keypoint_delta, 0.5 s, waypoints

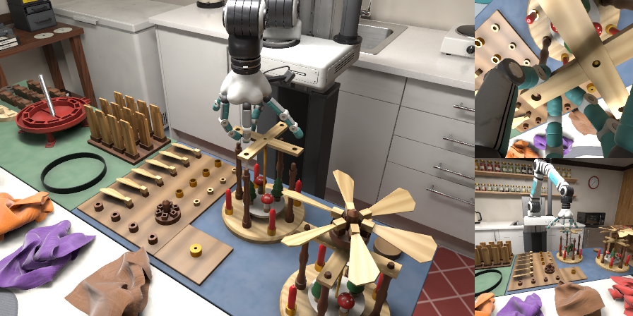R 11 444 743, 0 100 1, -57 1 -82, 24, tips 0 -19 147, 112 -36 129, 11 18 147, -11 17 147, -112 -36 129. Base. Camera 1509, -1 57 82, 100 2 0

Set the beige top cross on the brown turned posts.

R500524501493500485510499510t500519489i500500500m495486493r504487494l500500500 B500500500
